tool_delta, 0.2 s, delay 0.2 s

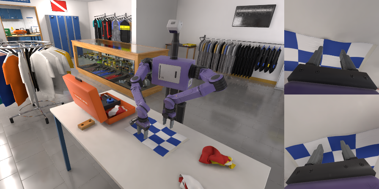R 18 724 912, 0 100 1, -67 0 74, 57. L 217 723 1036, 0 100 0, 67 0 -74, 57. Base. Camera 776, 1 41 91, 100 -2 0

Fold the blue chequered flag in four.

R502477502500501500500 L513481502500500500500
